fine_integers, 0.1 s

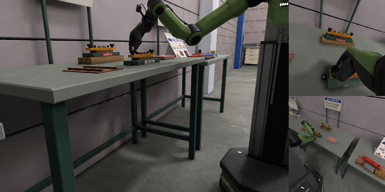R 511 -570 930, 25 -9 -96, -33 -94 0, 12, tips 17 28 124, 15 64 125, 7 45 63, -10 43 56. Base. Camera 1233 95 944, -75 -62 -24, -63 77 -2
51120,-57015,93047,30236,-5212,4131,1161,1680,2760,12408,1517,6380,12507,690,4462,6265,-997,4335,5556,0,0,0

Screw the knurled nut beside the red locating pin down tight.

51112,-57048,93164,30151,-5381,4293,0,1863,5061,11556,1966,4131,11557,689,4467,6261,-996,4343,5559,1,0,2
